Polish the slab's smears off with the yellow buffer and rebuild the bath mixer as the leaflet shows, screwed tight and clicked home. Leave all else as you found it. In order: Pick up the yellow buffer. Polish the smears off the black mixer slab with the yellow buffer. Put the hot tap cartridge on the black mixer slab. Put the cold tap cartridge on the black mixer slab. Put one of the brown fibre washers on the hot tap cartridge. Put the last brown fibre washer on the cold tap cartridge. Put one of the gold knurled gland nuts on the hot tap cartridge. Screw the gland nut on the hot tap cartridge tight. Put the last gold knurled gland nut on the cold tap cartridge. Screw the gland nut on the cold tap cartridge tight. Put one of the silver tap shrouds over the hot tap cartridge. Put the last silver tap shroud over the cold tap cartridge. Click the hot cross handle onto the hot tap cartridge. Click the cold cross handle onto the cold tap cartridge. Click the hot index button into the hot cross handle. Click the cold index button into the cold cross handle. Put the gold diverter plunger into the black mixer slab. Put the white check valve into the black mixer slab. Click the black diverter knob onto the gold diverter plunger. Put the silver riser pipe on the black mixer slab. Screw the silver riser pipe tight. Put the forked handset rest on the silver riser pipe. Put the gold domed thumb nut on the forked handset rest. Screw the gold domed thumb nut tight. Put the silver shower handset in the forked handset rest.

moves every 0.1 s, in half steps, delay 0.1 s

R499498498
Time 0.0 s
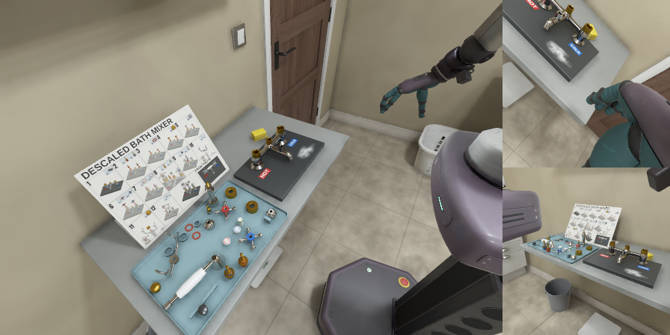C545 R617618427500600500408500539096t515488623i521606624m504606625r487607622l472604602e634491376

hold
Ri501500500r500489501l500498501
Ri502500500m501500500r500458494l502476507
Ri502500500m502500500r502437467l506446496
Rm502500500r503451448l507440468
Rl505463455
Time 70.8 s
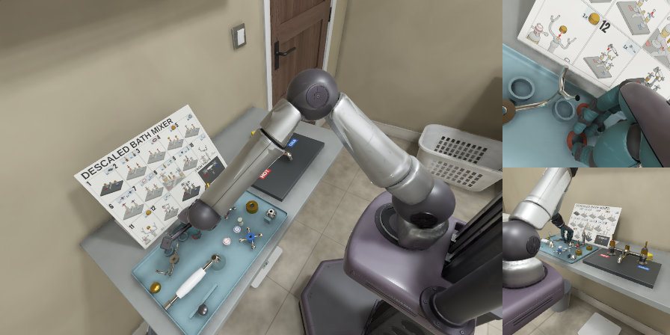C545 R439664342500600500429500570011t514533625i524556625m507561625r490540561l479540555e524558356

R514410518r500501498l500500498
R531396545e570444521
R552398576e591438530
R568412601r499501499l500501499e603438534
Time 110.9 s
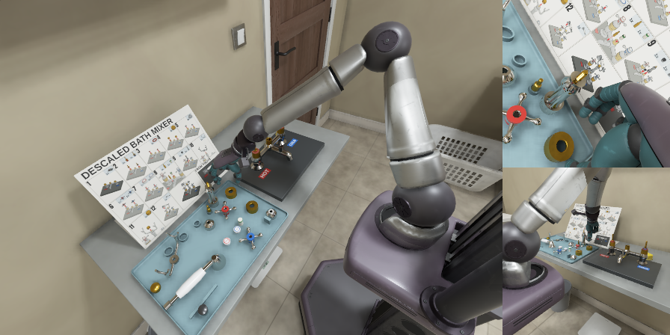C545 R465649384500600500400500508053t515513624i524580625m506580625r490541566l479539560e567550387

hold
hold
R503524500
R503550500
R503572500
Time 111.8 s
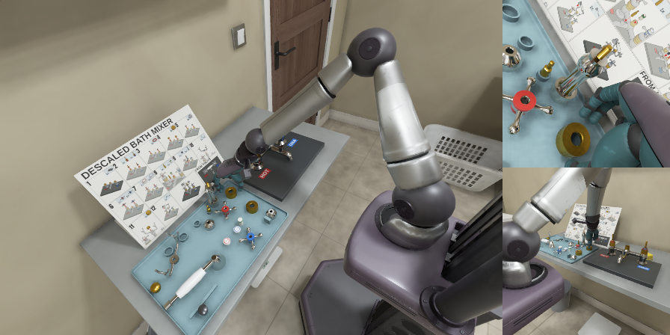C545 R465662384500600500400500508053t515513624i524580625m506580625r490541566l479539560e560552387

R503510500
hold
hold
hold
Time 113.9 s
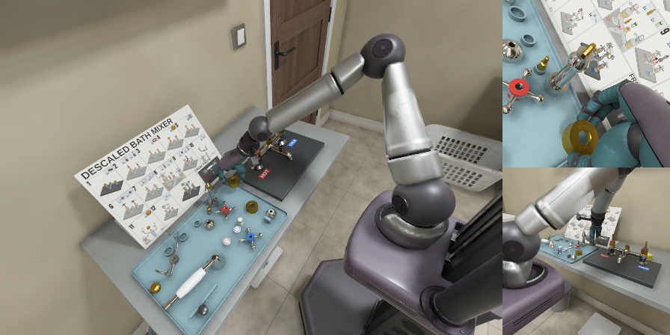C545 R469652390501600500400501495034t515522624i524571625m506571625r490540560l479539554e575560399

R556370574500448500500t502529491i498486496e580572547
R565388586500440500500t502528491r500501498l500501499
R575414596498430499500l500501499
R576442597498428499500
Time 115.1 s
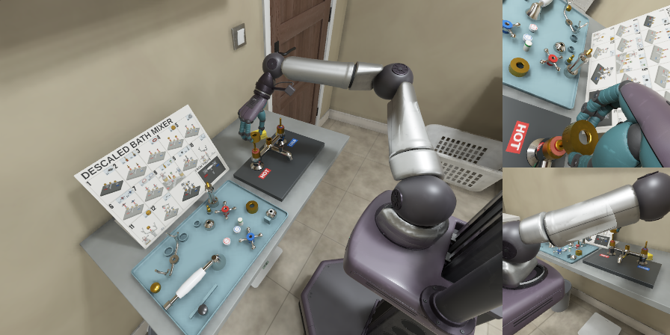C545 R489627417500600500424500436034t515522624i524570625m507571625r490542556l478541551e592583413

hold
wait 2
R501498496
hold
hold
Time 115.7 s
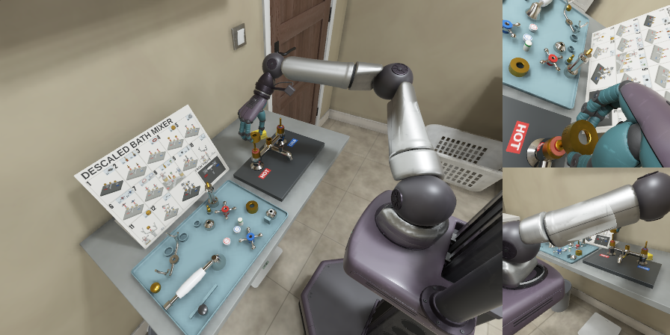C545 R489627417500600500423500436034t516522624i524570625m507571625r490543556l478542551e592583413

hold
R484496478500514500500e500492497
R466494453500532500500e501472488
R445496424502550501500e497446478
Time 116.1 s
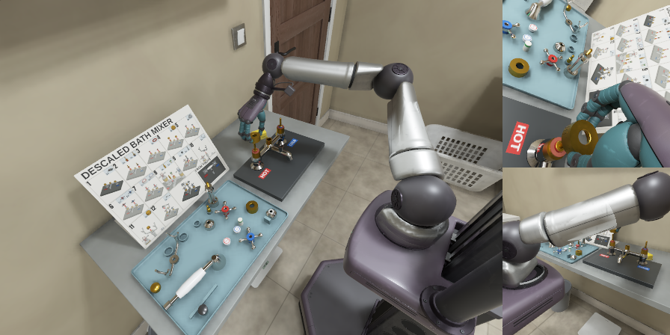C545 R488627416500600500422500437034t516522624i524570625m507571625r490543556l478542551e592583413

R434508409502562501500e487424465
R432538404502564501500
R436570410499562502500
R443598420499554502500
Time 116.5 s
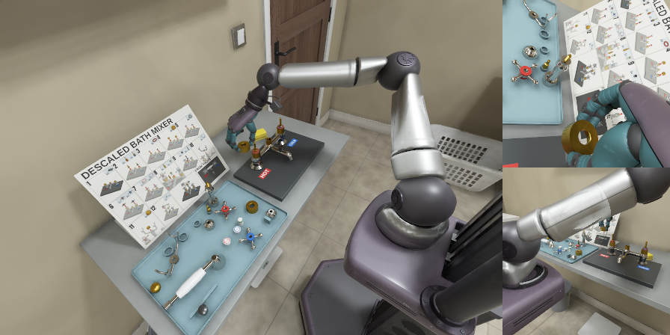C545 R478629403501600501406501465034t516522624i524570625m507571625r490543556l478542551e590572408

R450614431499548502500
R457620438500542503500e397436440
R461616442502538501500e380438427
R472598455502530501500e388452429
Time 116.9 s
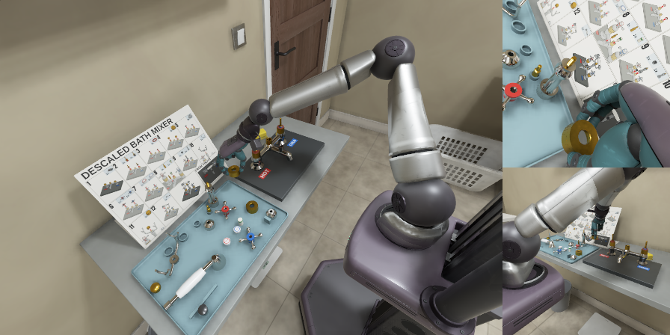C545 R469647390501600500400501494034t516522624i524570625m507571625r490543556l478542551e577560400

R482576471502520501500e408468439
R493552487e439484461
R499536494e462494478
R501522498t502525492i498488497m499487495e479500488
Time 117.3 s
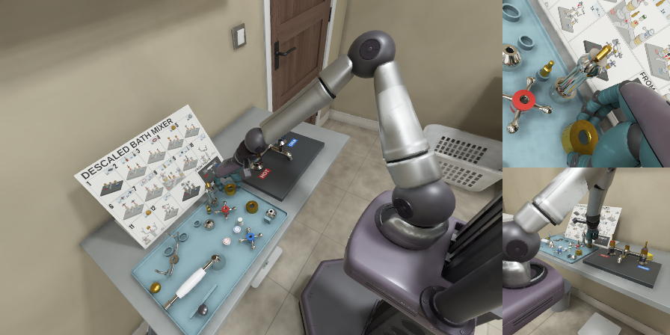C545 R465662384501600500400501508034t516522624i524570625m507571625r490543556l478542551e561554389

R503514500t502520495i498491498m499490497e486502495
Re492502497
R502502501
hold
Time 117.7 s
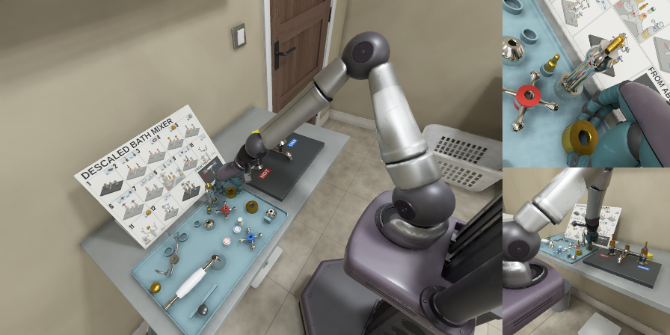C545 R465665384500600500400500508034t516521624i524571625m506571625r490543556l478542551e558554388

hold
hold
R503498500
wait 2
R504498501
Rt500521495
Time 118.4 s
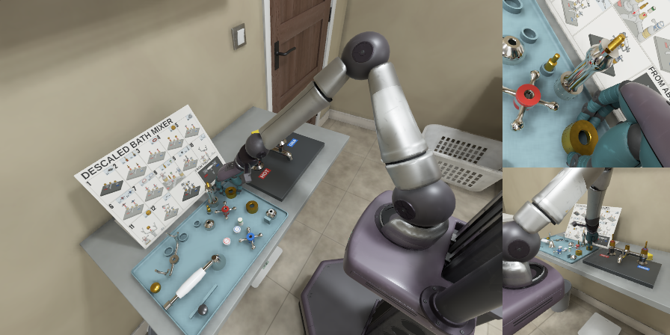C545 R465665384500600500400500508035t516521624i523571625m506571625r490543556l478542551e558554388

hold
hold
Rt501516497i500493499m500492498
Rt501505499i500498499m500497499
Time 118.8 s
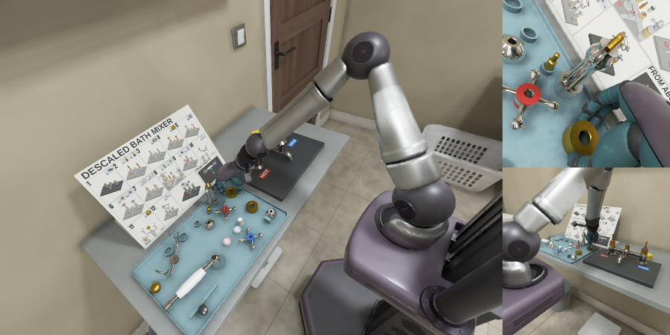C545 R465665385500600500400500508035t515521624i523571625m506571625r490543556l478542551e558554388

Rt501499500i500501500m500501500
Rt500497500i499503500m500503500
Rt500496500i499505500m500505500
Rt500493500i500508500m500508500r500499502l501498504
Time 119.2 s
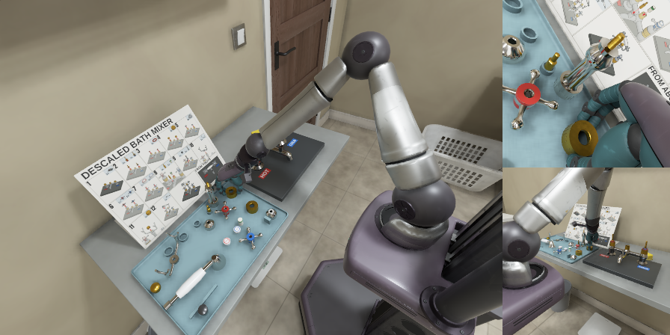C545 R465665385500600500400500508040t515519624i523573625m506573625r490543556l478542551e558554388

Rt500495500i500505500m500505500r500498506l500499503
Rt500498500r500499504l501498506
Rl500499503
Rr500500502l500500503
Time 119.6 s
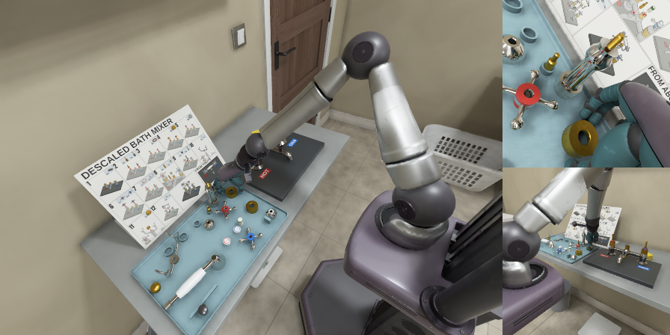C545 R465665385500600500400500508051t515514624i523579625m506579626r490541561l479540556e558554388

Rl500500502
Rr500500502l501499502
Rr500500502l501500501
Rl500500501
Rr500500502l500500501
R503482500
R503458502r500499501
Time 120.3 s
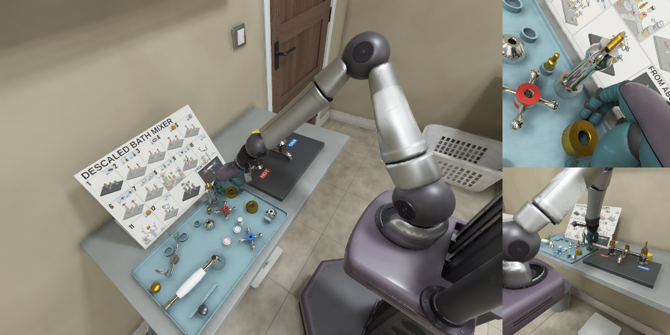C545 R465665385500600500400500508051t515514624i523579625m506579626r490541565l479539559e558554388

R513426513499506502500t500512500i500488500m500488500r500499501
R525400530499516502500
R538386545500524500500t500512500i500488500m500488500
R545378556500528500500t500504500
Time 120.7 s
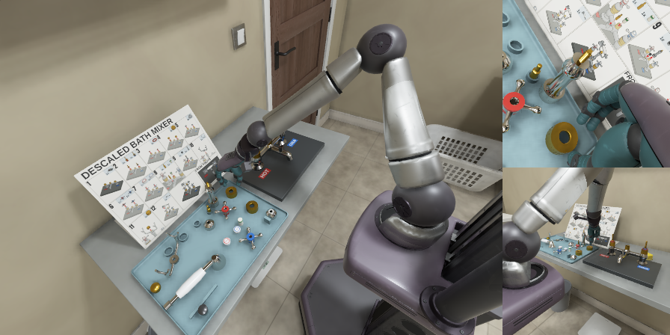C545 R467653388500600500401500513030t515524625i523568625m506569626r490540566l479539560e566551388

R552384563500530500500t500504500e585460469
R559394574500536500500t500503499i500498499m500497499
R568420586498540499500t501512497i500494499m500494498r500500498l500500498
R575450596498546499500t500501500i501500500m500501500r499500500l501500500
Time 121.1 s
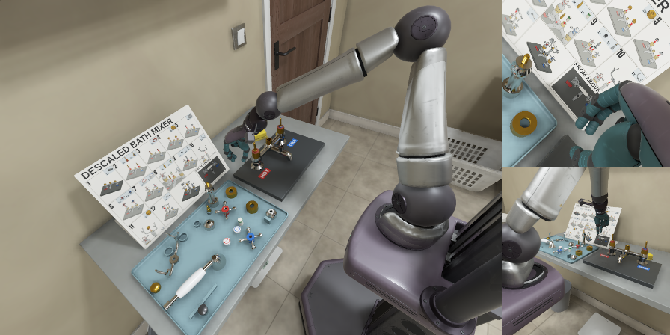C545 R476634399500600500405499532019t516529624i523563625m506563625r490540566l479539559e580543382

R572478594500544500500m500502501r500500501l500500501
R563496579500538500500m500503501r500500501l500500501
R544502554500526500500
hold
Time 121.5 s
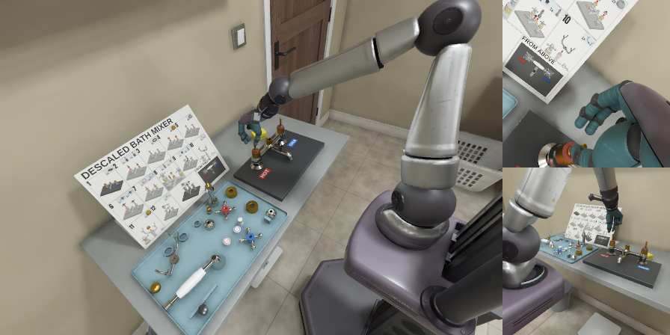C545 R487630414500600500416500554019t515530624i524564625m506564625r490540566l479539560e586538375

hold
hold
hold
hold
hold
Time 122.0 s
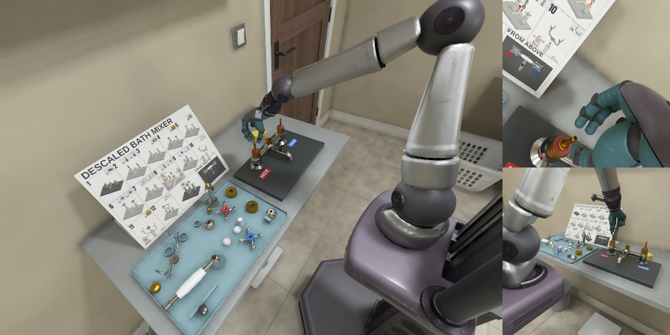C545 R489630416500600500418500557020t515530624i524564625m506564625r490540566l479539560e587538374

hold
R501500498
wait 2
R501516498e495504506
R501532498e489506511
R501542498e483508512
R501542498e481506511
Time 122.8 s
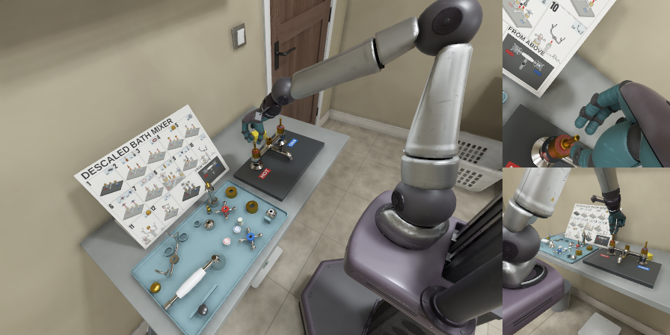C545 R489632416500600500418500557020t515530624i524564625m506564625r490540566l479539560e586538375

R504534498e482504507
R502526497e486504505
R503516500e490504503
Re494502501
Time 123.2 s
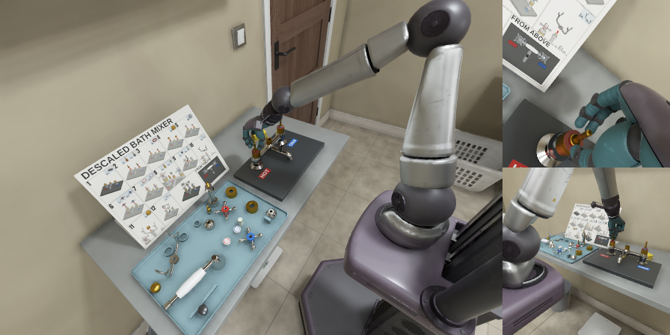C545 R489639416500600500418500557020t515530624i524564625m506564625r490540566l479539560e583539377

hold
Rt500505500i500495500m500495500
hold
Rt500505500i499495500m500494500
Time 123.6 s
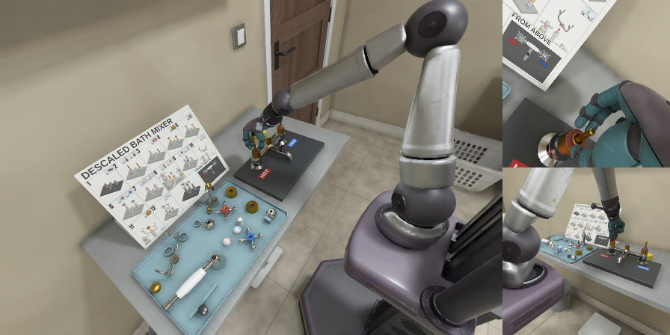C545 R489640416500600500418500557018t515531624i524563625m506563626r490540566l479539560e582539377

Rt500505500i499495500m500494500
Ri500495500m500494500
Rt500504500i500495500m500494500
Rt499505500i500495500m500499499
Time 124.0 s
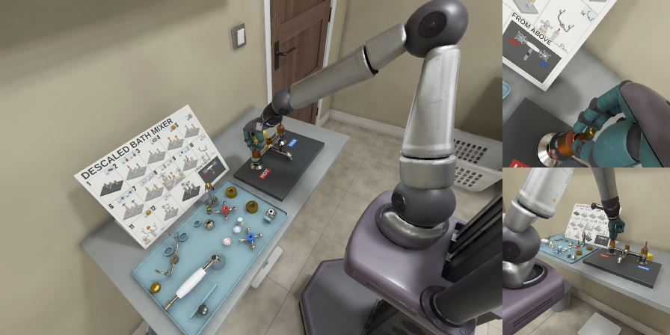C545 R489640416500600500418500557004t516537624i524556626m506556626r490540566l479539560e582539377

Rt499503500i500496500
Rt501509497i499496498m500494497r500500499l500500499
Rt502516493i498494496m499489495r500500497l501500497
Rt502517492m499489495
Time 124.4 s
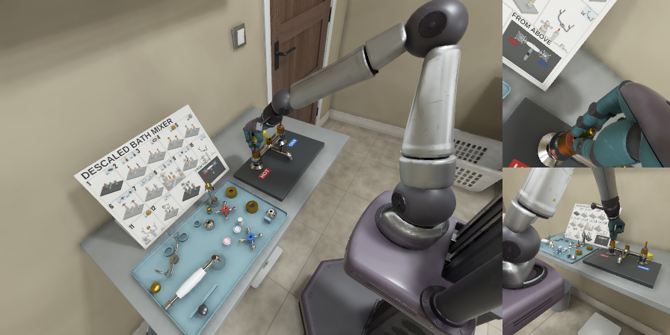C545 R489640416500600500418500557000t515539625i524551626m506555625r490540566l478539559e582539377

Rt502517493i498494498m499488495r500500497l501501497
Rt501516493i498493497r500500497
Rt502518493i498491497r500500497l500500498
Rt502520491i498491496m499494497r500500497l500500498
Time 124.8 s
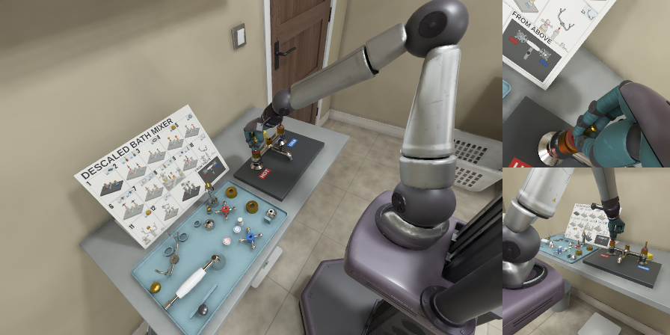C545 R489640416500600500418500557000t516543623i523551624m506546623r490540562l479540556e582539377

Rt502521490i498491496r500500497l500500498
Rt502521490l500501498
Rr500501498l500501498
hold
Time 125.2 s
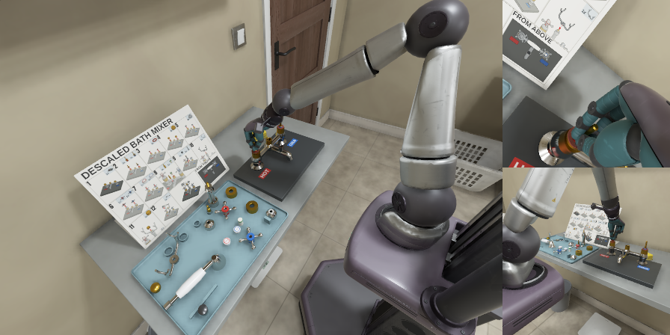C545 R489640416500600500418500557000t515544623i524548624m504544622r490540558l479540553e582539377

R497494500l500501499
R497492500r499501499l500501499
hold
Rr500501499
Rr500502499
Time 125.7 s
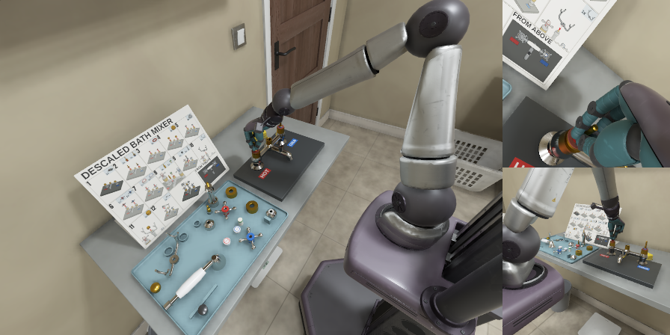C545 R489640416500600500418501557000t515545623i524548624m504544622r490542556l478542551e583539376

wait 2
R499498502
R499500502
Rt502511494i498497498m501501499r500499502l500499501
Rt501496500i500507501m501511502r500499504l500499503
Rt500485502i500515502m501519504r500497507l501498507
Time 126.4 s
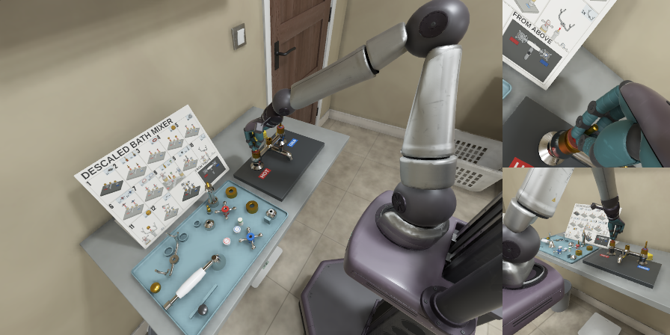C545 R489640416500600500418500557000t515544622i524550624m504546622r490542557l478541552e582539376

Rt500484502i500514501m501518503r500498507l501499504
Ri500512501m501515503r500499505
Ri500504500m501506500l500500502
Rm501501500r500500502
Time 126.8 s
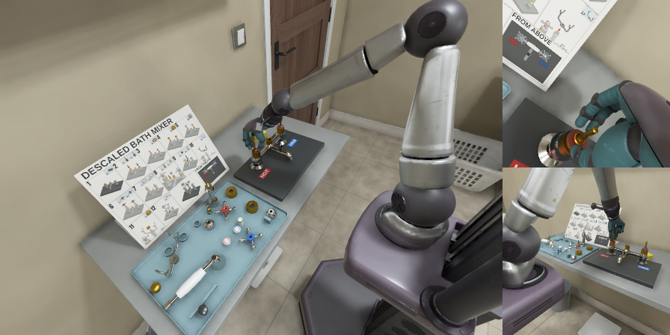C545 R489640416500600500418500557022t515529624i524566625m506566625r490540565l479540557e582539377

hold
Rl500500501
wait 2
R502498501
R500498503t500504500i500495500m500495500
hold
Rt500504500i500495500m500495500
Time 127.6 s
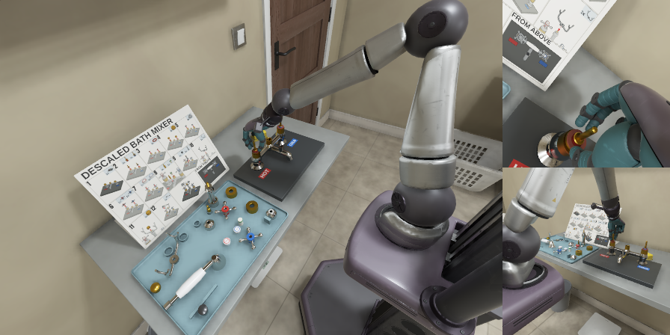C545 R489640416500600500418500557021t515529624i524565625m506565625r490540566l478540559e582539377

Rt499504500i500495500m500495500
Ri500495500m500495500
Rt500504500m500497500
Rt500501500i499499500m500499500
